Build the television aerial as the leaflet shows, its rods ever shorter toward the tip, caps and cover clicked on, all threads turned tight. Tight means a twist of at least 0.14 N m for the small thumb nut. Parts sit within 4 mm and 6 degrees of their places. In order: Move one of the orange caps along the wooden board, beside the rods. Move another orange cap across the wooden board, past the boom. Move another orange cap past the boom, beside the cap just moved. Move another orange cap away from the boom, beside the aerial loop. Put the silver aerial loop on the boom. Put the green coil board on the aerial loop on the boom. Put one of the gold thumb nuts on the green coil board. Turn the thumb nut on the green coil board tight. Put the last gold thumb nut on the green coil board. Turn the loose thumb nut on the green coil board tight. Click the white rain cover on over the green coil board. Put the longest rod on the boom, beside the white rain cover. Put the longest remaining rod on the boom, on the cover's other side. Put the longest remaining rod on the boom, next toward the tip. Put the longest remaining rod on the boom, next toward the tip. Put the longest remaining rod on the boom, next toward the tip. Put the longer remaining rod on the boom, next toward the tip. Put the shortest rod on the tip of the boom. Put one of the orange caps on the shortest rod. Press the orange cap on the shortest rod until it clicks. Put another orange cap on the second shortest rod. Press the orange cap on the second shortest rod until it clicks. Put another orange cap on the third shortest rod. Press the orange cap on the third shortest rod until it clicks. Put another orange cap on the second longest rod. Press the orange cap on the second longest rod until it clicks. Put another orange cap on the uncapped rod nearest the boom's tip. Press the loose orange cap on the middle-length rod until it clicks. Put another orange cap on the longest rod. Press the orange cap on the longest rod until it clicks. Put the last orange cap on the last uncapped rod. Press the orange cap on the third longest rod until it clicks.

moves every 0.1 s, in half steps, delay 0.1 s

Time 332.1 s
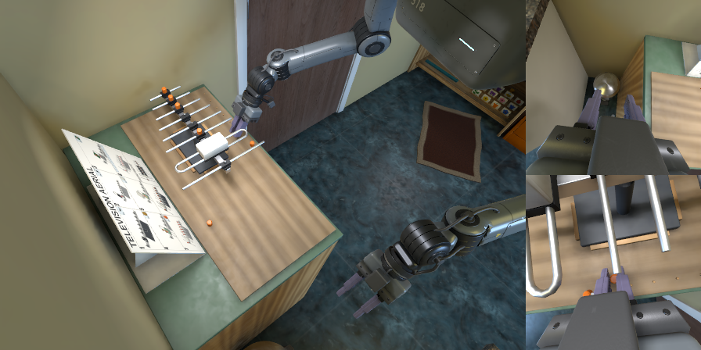C557 R483729443460586469439500579015e586650471 L553692291447577463443500582044e669639336

R531416523e543488509
R522416520
R494428509
R464444499
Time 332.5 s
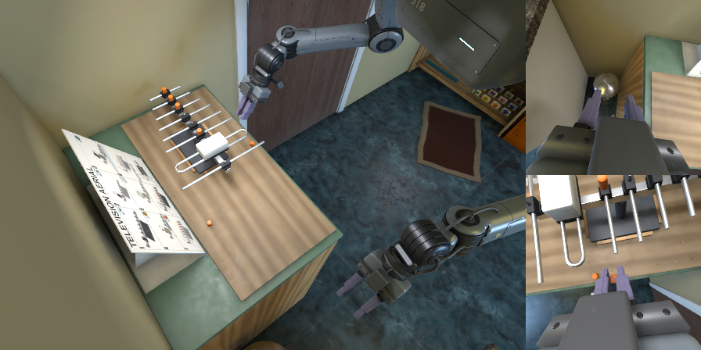C557 R487711447460586469439500579015e592648473 L554692291447577463443500582044e669639336

R431454491
R408464489
R398470488
R400472487e396506487
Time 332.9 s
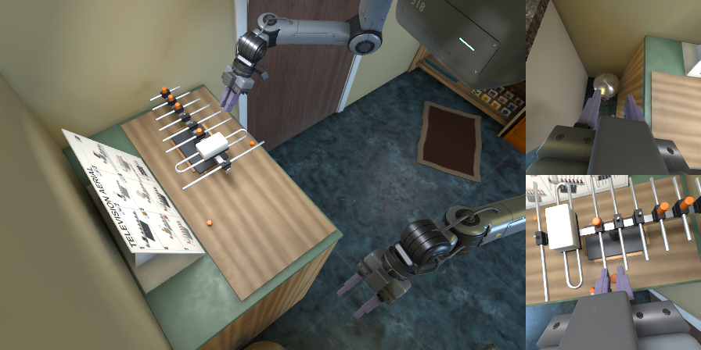C557 R468703444460586469439500579015e572651473 L553692291447577463443500582044e669639336

R401476488e398498483
R399482489
R404494489
R417508491
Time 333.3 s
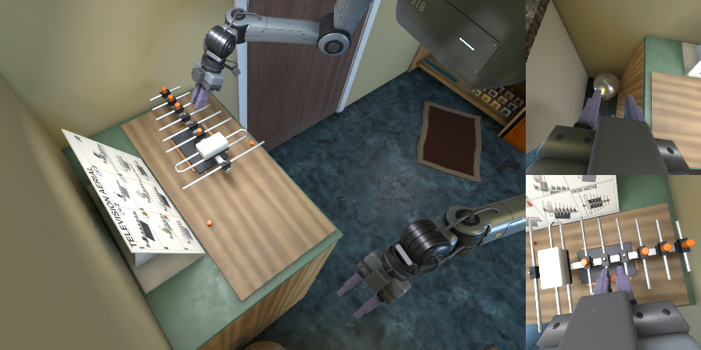C557 R446699442461587469439500579015e550649470 L553692291447577463443500582044e669639336

R449520494
R477526498
R496520500
R500506500
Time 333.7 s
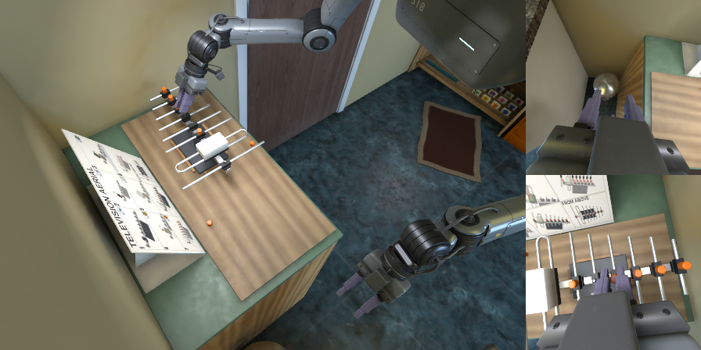C557 R439704441461587469439500579015e544647470 L553692291447577463443500582044e669639336

hold
hold
R502508499
R502514499
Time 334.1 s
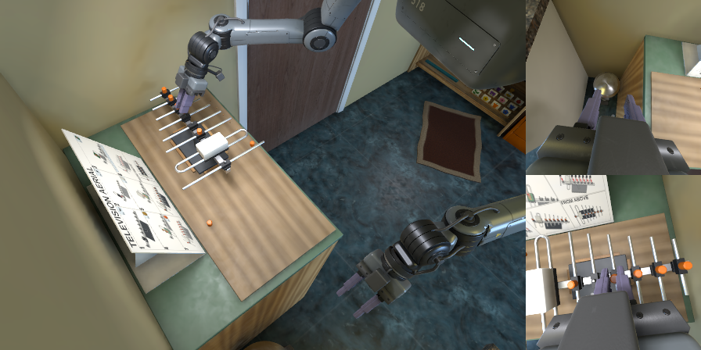C557 R439704441460586469439500579015e544647470 L553692291447577463443500582044e669639336

R500514500
R500512500
R500508500
hold
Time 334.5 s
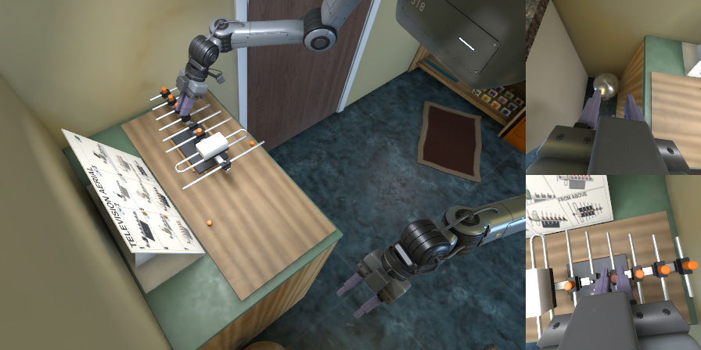C557 R439707441460586469439500579015e544647471 L553692291447577463443500582044e669639336

hold
hold
R500504500
R500506500500500500510
R500504500500500500509
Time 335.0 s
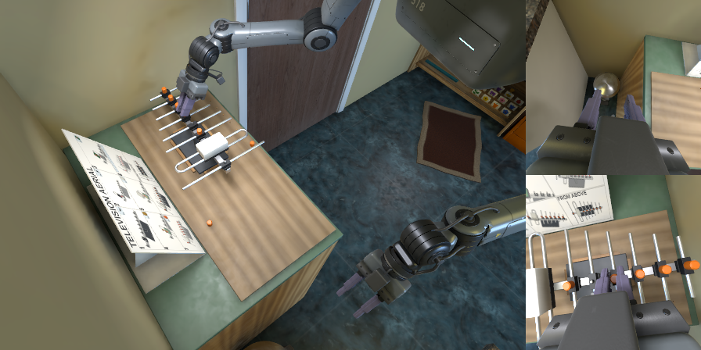C557 R439708441460586469439500579015e544647471 L553692291447577463443500582044e669639336

R500502500
hold
hold
hold
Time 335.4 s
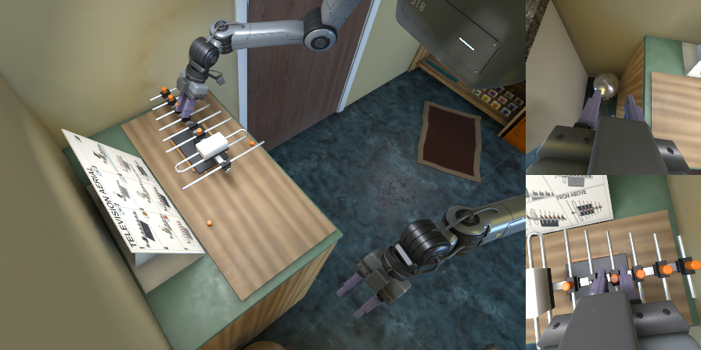C557 R439708441460587469439500579024e544647471 L553692291447577463443500582044e669639336

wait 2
R500484500
R500472500
R500478500504500495500
R502490499508500490500
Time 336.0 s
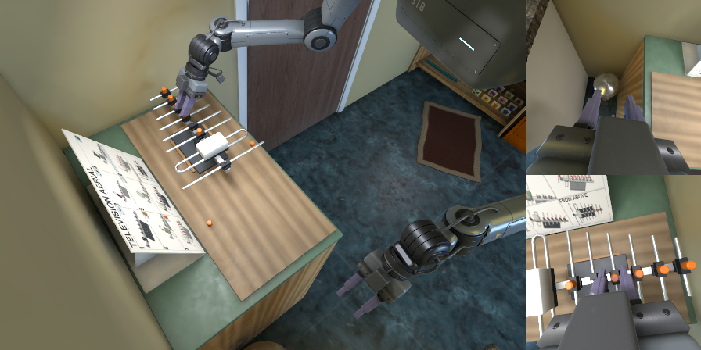C557 R439704441461587470439500579024e543647470 L553692291447577463443500582044e669639336

R501500502513500483500
R504506502519500474500
R502504503523500472500
R502504503524500471476
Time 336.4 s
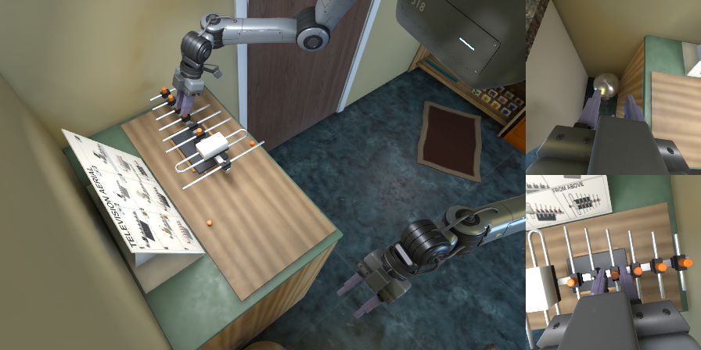C557 R440704441474595480439500579024e534644466 L553692291447577463443500582044e669639336

R505506504523500469500
R504506502522500470500
R504502502517500478500
R504500502510500486500
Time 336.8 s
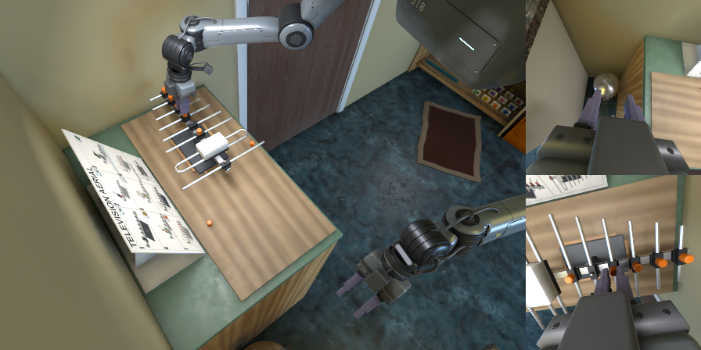C557 R440705442496600496439500579000e522638460 L553692291447577463443500582044e669639336

R503502501506500494500
hold
R500504500
R500508500
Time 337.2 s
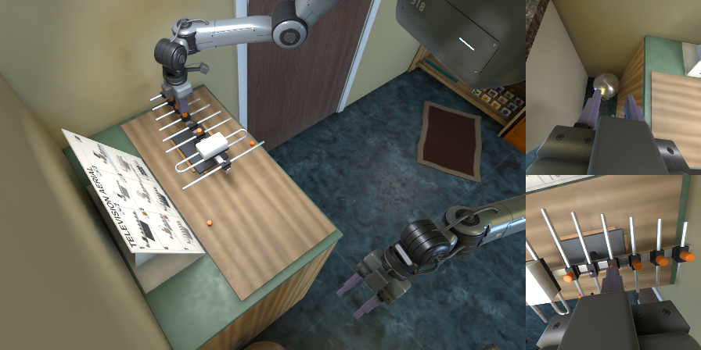C557 R441705442500600500439500579000e520637460 L553692291447577463443500582044e669639336

R500510500
R500510500
hold
hold
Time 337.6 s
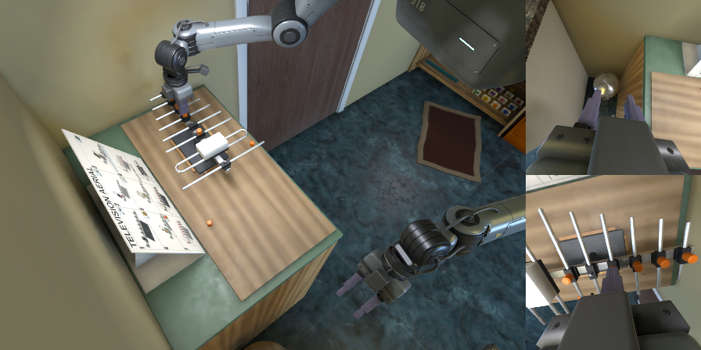C557 R441707442500600500439500579000e520636460 L553692291447577463443500582044e669639336

R503510501
R503516501
R503522501
R503526501
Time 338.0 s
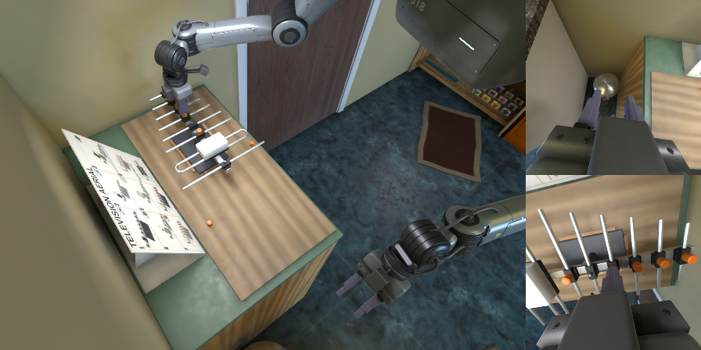C557 R440707442500600500439500579000e520636460 L553692291447577463443500582044e669639336

hold
hold
R503520501
R503514501
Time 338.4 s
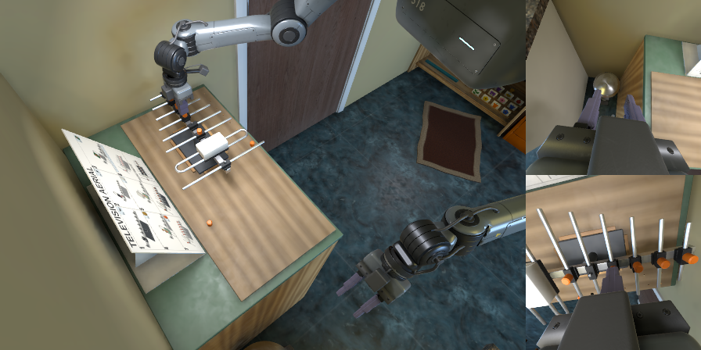C557 R441707442501600500439500579000e520636460 L553692291447577463443500582044e669639336

R503508501
R503504501
hold
R500504500
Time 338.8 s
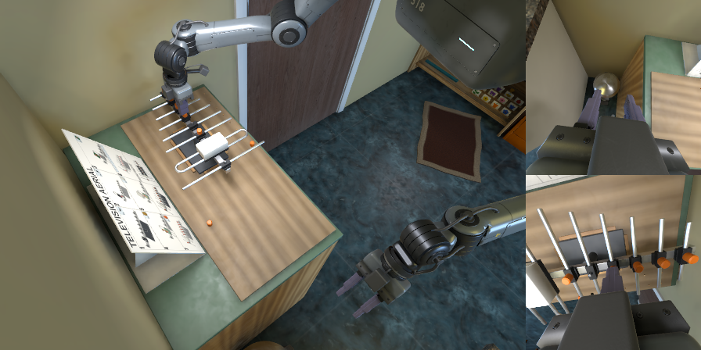C557 R441707442500600500439500579000e520637460 L553692291447577463443500582044e669639336

hold
hold
R500488500
R501472494
R506458472498500504500
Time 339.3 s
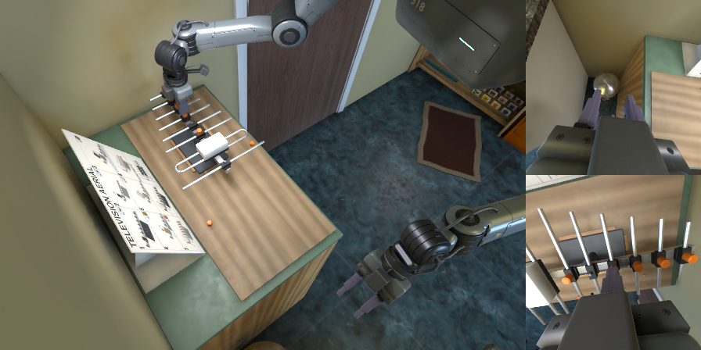C557 R441705442500600500439500579000e521637459 L553692291447577463443500582044e669639336

R515456448496500505528
R524470424494500506500
R526486409494500509500
R529502402492500510500
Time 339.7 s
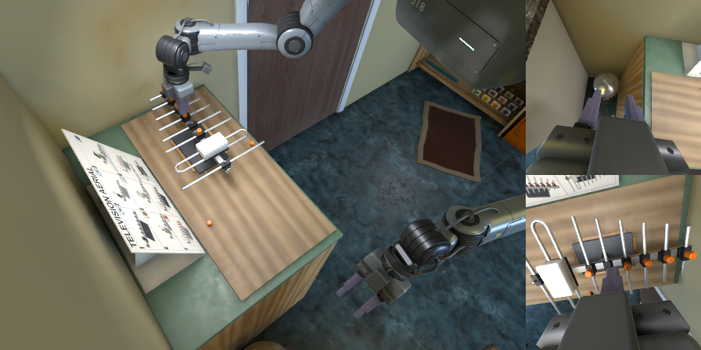C557 R444697429495600497439500579003e527641449 L553692291447577463443500582044e669639336

R529510402492500510500
R527516403492500510500
R527516403492500510500
R529518402492500510500
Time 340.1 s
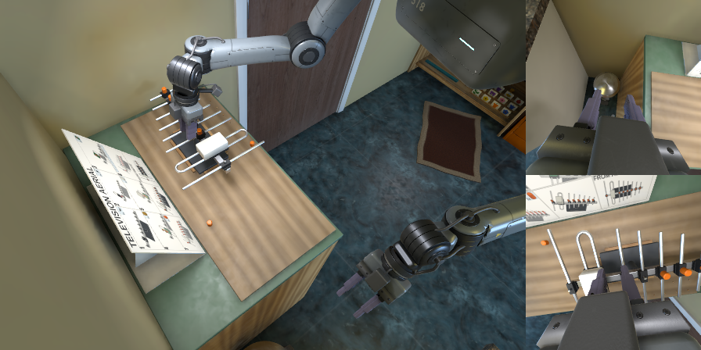C557 R451700407488599491439500579028e533644448 L553692291447577463443500582044e669639336

R528518400492500510500
R527518403492500510500
R525518404492498510500
R528522405492498510500
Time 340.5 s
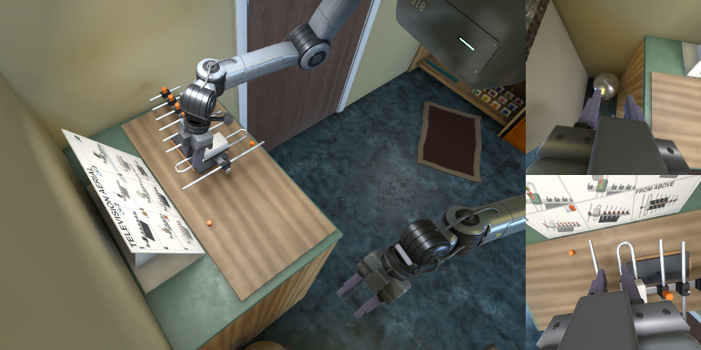C557 R457704385481597486439500579028e534645448 L553692291447577463443500582044e669639336

R526524406490500511500
R526536409492500510500
R523546415494500509500
R520560429493500507500
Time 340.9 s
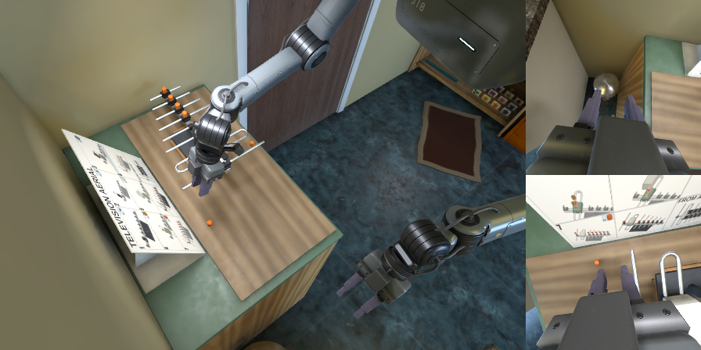C557 R463711365474594480439499579028e532643443 L553692291447577463443500582044e669639336

R515568448494500506500
R508558474
R501540490
R500520500
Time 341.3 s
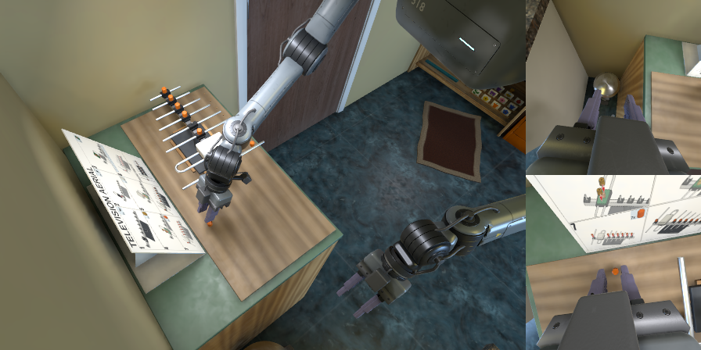C557 R465723355470593478439500579028e530641436 L553692290447577463443500582044e669639336

hold
hold
hold
hold
R500502500
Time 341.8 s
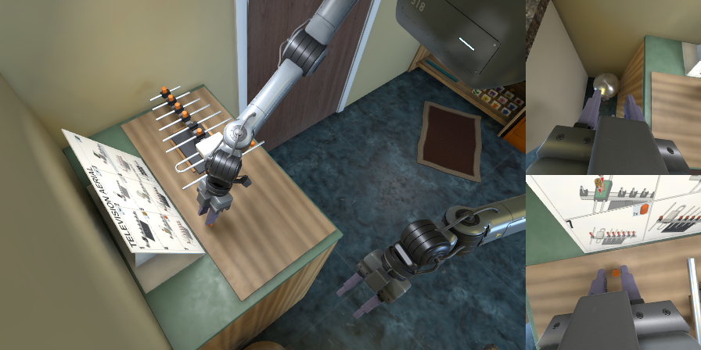C557 R465725355471593477439500579028e531641436 L553692291447577463443500582044e669639336

R500508500
R497520499
R497532499
R498538501
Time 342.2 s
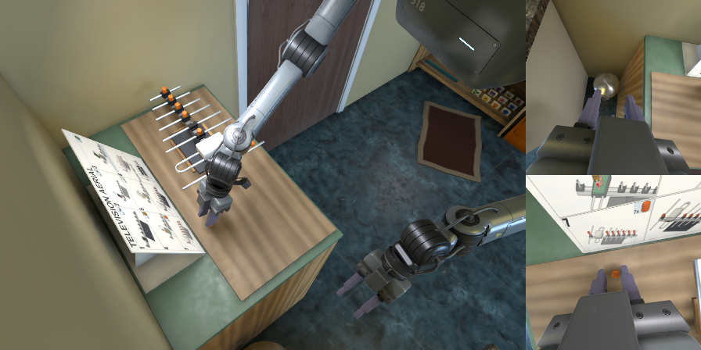C557 R465729355471593478439500579028e530640433 L553692291447577463443500582044e669639336

R500538500
R500532500
R500522500
hold
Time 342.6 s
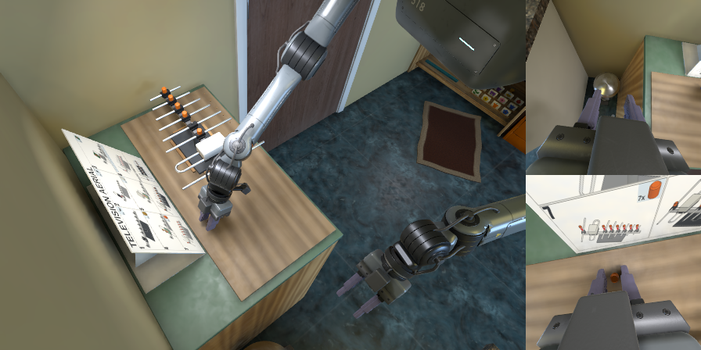C557 R465736355471593477439500579028e529637428 L553692291447577463443500582044e669639336

hold
hold
R501502502500500500472
hold
hold
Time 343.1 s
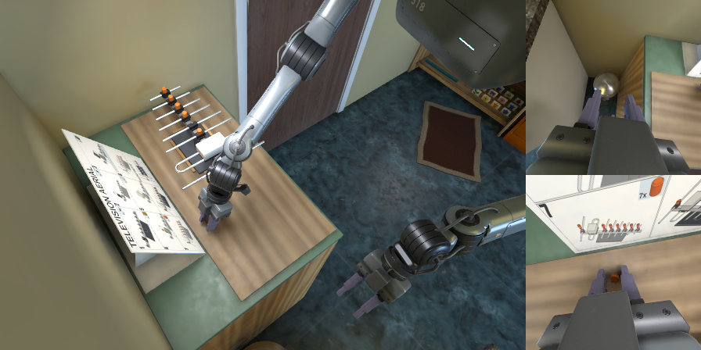C557 R465736355470593477439500579028e529637428 L553692291447577463443500582044e669639336

hold
hold
hold
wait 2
R500486500
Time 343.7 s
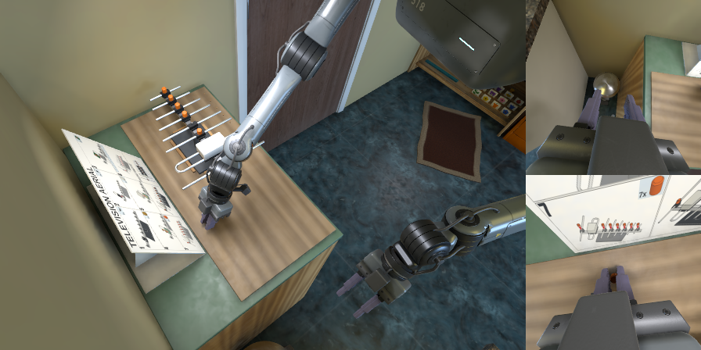C557 R465737356470593477439500579015e529637428 L553692291447577463443500582044e669639336

R501468502
R504448518
R510432536
R514430557e523530594
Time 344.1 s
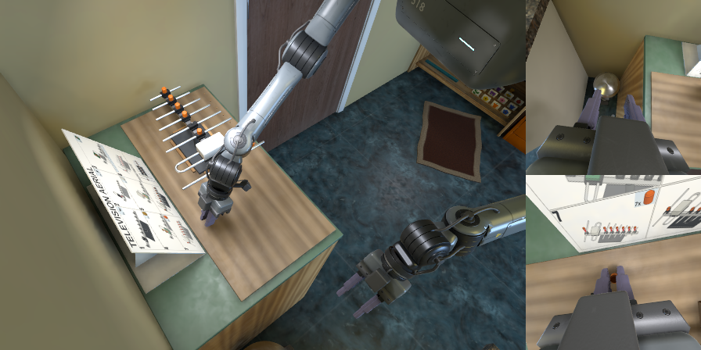C557 R466728358470593477439500579015e532642440 L553692290447577463443500582044e669639336

R517432569e528524591
R520438577
R522442578
R523446580
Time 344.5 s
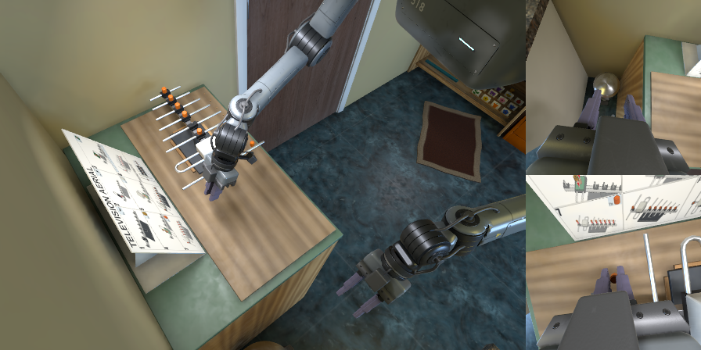C557 R469714371470593477439500579015e537646454 L553692291447577463443500582044e669639336

R521448579
R519460576
R517476565
R512496542
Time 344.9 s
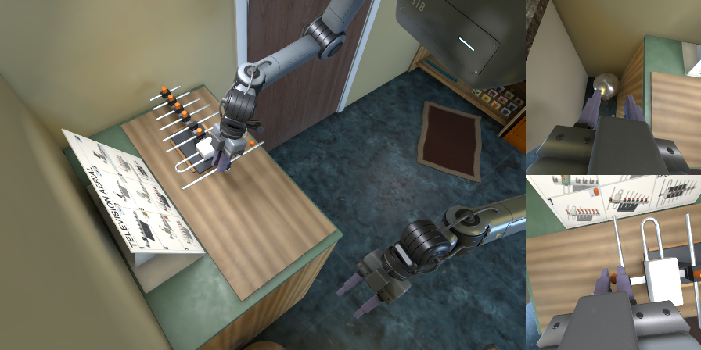C557 R474703390470593477439500579015e551650467 L553692291447577463443500582044e669639336

R504512518
R500512504
hold
hold
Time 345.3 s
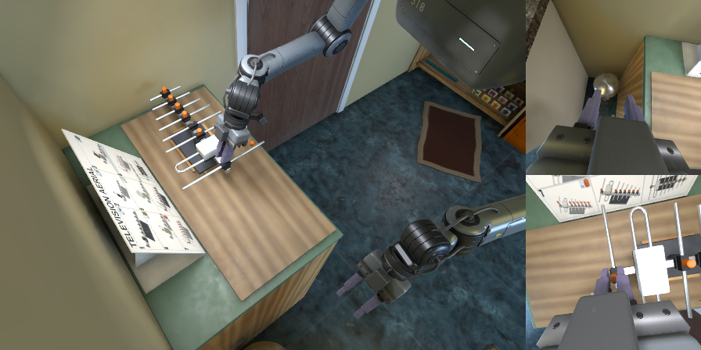C557 R476704394470593477439500579015e552650469 L553692291447577463443500582044e669639336

hold
R500506500
R501514502
R500516500
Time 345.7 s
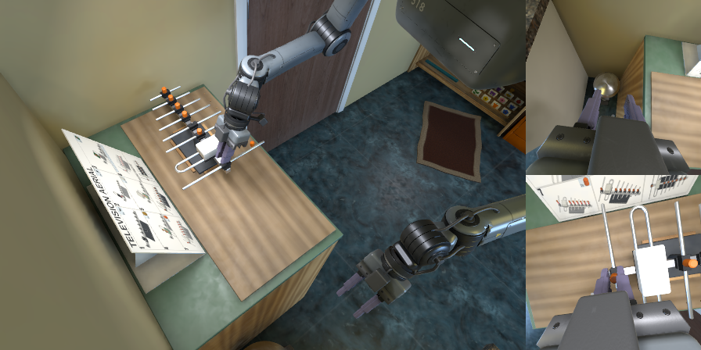C557 R476706394470593478439500579015e552649470 L553692291447577463443500582044e669639336

R500512500
R500506500
hold
hold
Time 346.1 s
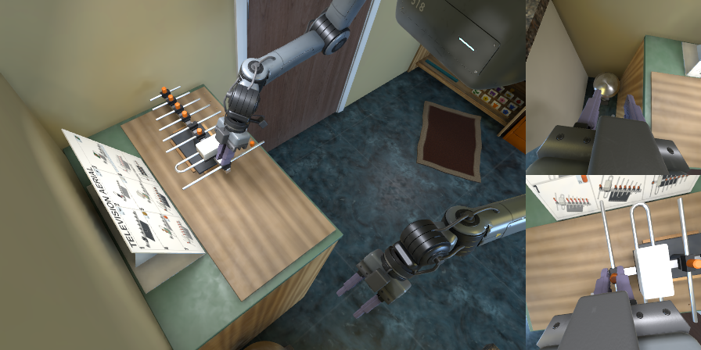C557 R476707394470593477439500579015e551649471 L553692291447577463443500582044e669639336

hold
R500504500
R500508500500500500510
R500506500500500500509
hold
